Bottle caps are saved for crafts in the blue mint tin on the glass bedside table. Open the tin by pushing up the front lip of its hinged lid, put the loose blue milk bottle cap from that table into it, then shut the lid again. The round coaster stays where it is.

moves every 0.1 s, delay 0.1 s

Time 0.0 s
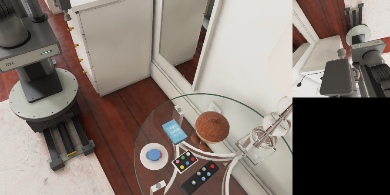C552 R434603414500600500414500450040e357534450

hold
B503500504
B509500513
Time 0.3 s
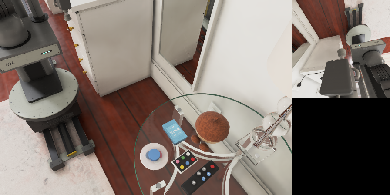C552 R434603414500600500414500449040e357534450

B518500526
B527500539
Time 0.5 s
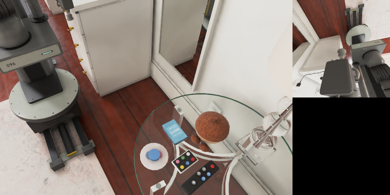C552 R436603414500600500415500447040e358534449

B535499550
B541496560
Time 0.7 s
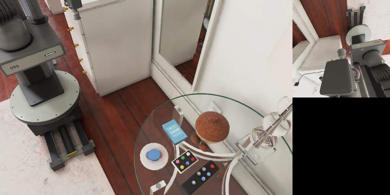C552 R443603415500600500419500442040e362534446

B545494567
B547493571
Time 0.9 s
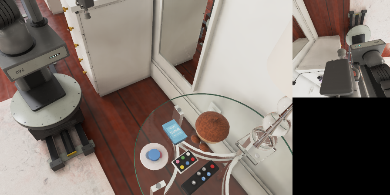C552 R452603417500600500425500434040e368534440

B546490572
B545487572
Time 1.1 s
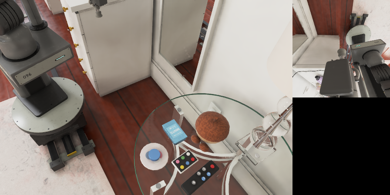C552 R462603420500600500433500426040e376534433

B542486570
B537485565
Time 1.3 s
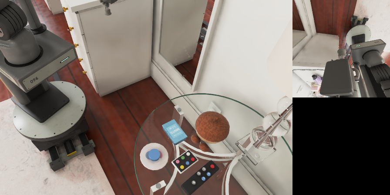C552 R469603424500600500442500419040e382534427

B531485558
B524487548
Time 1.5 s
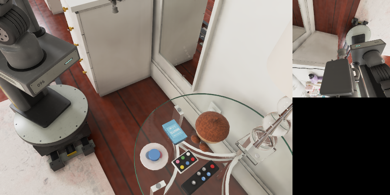C552 R474603428500600500450500413040e388534422

B518489537
B511493525
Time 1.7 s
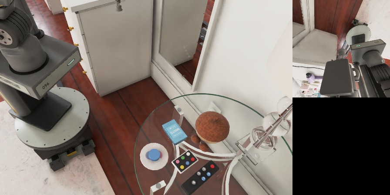C552 R477603431500600500456500410040e392534419

B504497512
hold
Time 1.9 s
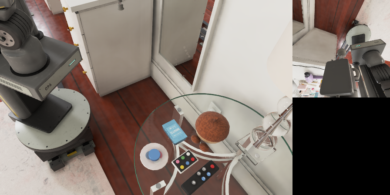C552 R478603432500600500459500409040e394534417

hold
hold
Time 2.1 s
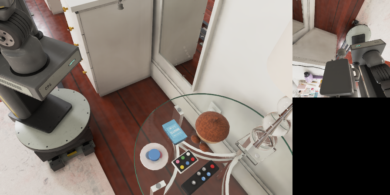C552 R478603433500600500459500409040e394534418

hold
R509510484500495500500
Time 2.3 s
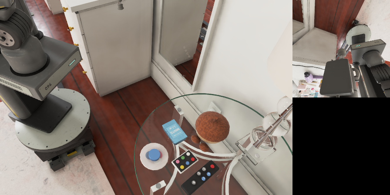C552 R478603433500600500459500409040e394534418

R519520468500489500500
R522524461500488500500
